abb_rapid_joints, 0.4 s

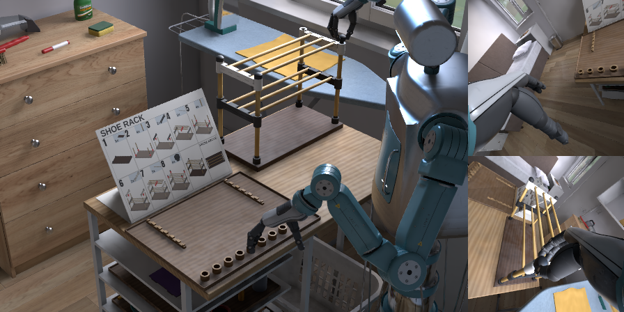R joints 75 127 -72 77 131 -74 -59, 167 -692 363, 0 0 -100, 99 15 0, 18, tips 16 28 125, 24 62 126, 7 62 125. L joints 22 28 3 127 28 -106 15, 444 311 234, 0 0 -100, -100 0 0, 96, tips 15 12 123, 21 -106 124, 4 -106 125. Torso joints 390. Base. Camera 556 1741 1362, -1 -85 -52, -100 1 0
T_ROB_R: MoveAbsJ [75.3,126.5,-72.0,77.1,131.2,-74.5,-58.9], vmax, fine, tool0;
T_ROB_R: g_MoveTo 18.5;
T_ROB_R: Set_thumb [15.6,28.4,124.5];
T_ROB_R: Set_index [24.5,61.6,125.9];
T_ROB_R: Set_middle [6.6,62.2,124.8];
T_ROB_L: MoveAbsJ [22.2,27.8,3.1,127.5,28.4,-105.8,14.8], vmax, fine, tool0;
T_ROB_L: g_MoveTo 96.0;
T_ROB_L: Set_thumb [15.2,12.0,123.1];
T_ROB_L: Set_index [21.2,-105.7,124.2];
T_ROB_L: Set_middle [4.1,-106.2,125.3];
Set_torso [389.7];
Set_base [0.0,0.0,0.0];

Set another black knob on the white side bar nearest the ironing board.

T_ROB_R: MoveAbsJ [76.3,126.6,-73.8,77.7,131.0,-73.3,-59.4], vmax, fine, tool0;
T_ROB_R: g_MoveTo 3.6;
T_ROB_R: Set_thumb [17.9,44.3,120.4];
T_ROB_R: Set_index [22.6,52.5,122.9];
T_ROB_R: Set_middle [6.0,57.0,122.8];
Set_base [-0.1,0.0,0.0];
